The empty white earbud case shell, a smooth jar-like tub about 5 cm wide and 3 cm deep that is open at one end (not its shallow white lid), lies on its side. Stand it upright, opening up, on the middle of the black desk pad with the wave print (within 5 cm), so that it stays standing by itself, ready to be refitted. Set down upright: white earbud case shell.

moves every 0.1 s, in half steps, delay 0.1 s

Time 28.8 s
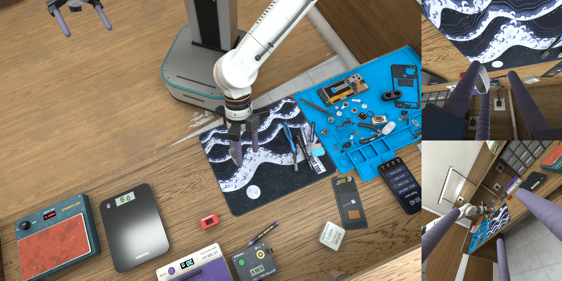C569 R401635388549507413413512452116e308614518 L503686306503586450594514530060e566586400

L534508519514474519500
L532508519514474519500
L532510519514474517500
L530514519514472517500
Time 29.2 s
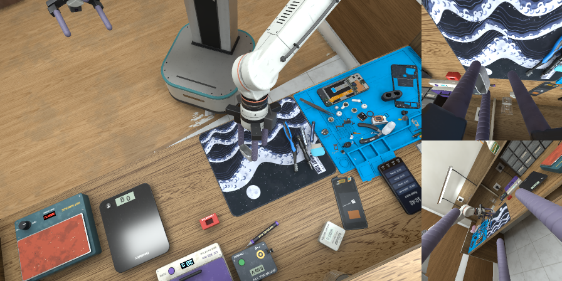C569 R401635388549507413413512452116e308614518 L510688310499591458585523548060e572591403

L528514519515472515500
L529514517517472516500
L527516517517472516500
L525518516517472514500
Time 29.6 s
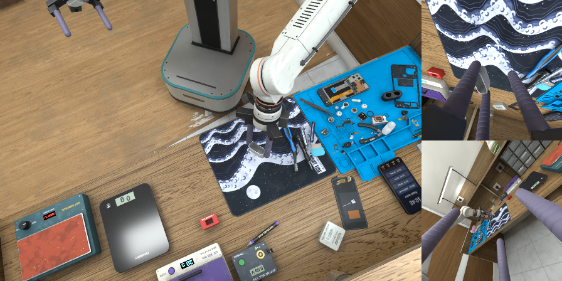C569 R401635388549507413413512452116e308614518 L516691314495595469569526568060e577596406

L521518516515474512500
L517518514513476509500
L513514511511480507500
L509508507509486507500
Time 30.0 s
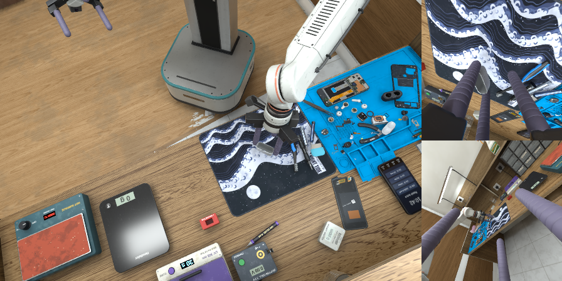C569 R401635388549507413413512452116e308614517 L521696317491598480550522584060e579600406

hold
L502500504
hold
hold
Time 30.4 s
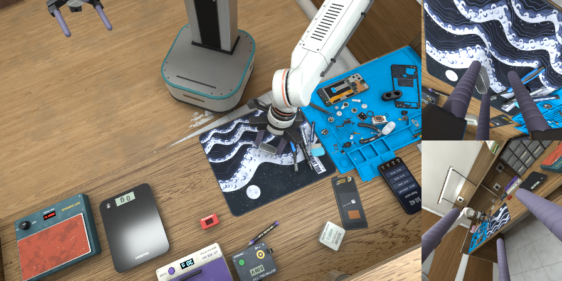C569 R401635388549507413413512452116e308614517 L522698317489598482545521587060e579601406

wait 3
L498496504
hold
hold
L500514502
